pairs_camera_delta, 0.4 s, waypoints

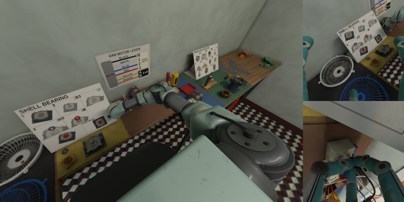R -234 34 807, -13 -9 99, -20 -97 -11, 2, tips 0 -8 143, 9 2 146, -10 0 146. L -568 303 129, 2 -54 84, 98 -16 -13, 142, tips 0 82 147, 71 -41 147, -71 -41 147. Base. Head -33 48. Camera 676, 0 -67 -74

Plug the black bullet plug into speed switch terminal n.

R: position x=+1 y=+3 z=+4 rotation rx=-0.1 ry=+0.0 rz=+0.0 grip=-2 thumb thumb_x=+0 thumb_y=+4 thumb_z=-2 index index_x=-15 index_y=-5 index_z=-8 middle middle_x=+16 middle_y=-4 middle_z=-8 | L: position x=+0 y=+0 z=+0 rotation rx=+0.0 ry=-0.1 rz=+0.0 | base forward=+0 left=+0 turn_left=+0.0 | head pan=+0.1 tilt=+0.0
